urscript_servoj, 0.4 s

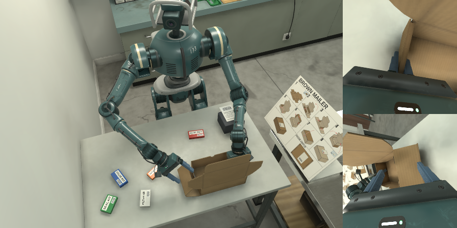R joints 67 43 -81 77 103 -35 -151, 618 -148 115, 45 63 -64, 0 -71 -70, 90. L joints 46 10 -37 64 23 -79 -153, 628 141 26, 38 -1 -93, -1 -100 0, 9. Torso joints 437. Base. Camera 1217 -277 1284, -64 11 -76, 25 96 -8
servoj([1.1732, 0.7506, -1.4085, 1.3447, 1.7997, -0.6092, -2.6405]) # right
rq_move(47) # right
servoj([0.8022, 0.1758, -0.6498, 1.1095, 0.3994, -1.3711, -2.6647]) # left
rq_move(234) # left
set_torso([0.437])
set_base([0.000, 0.000, 0.0000])

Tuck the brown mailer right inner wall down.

servoj([1.1641, 0.7373, -1.3978, 1.3116, 1.8185, -0.6237, -2.6699]) # right
servoj([0.7951, 0.1649, -0.6550, 1.0404, 0.4020, -1.3222, -2.6816]) # left
rq_move(255) # left
set_torso([0.436])
set_base([0.000, 0.000, -0.0001])
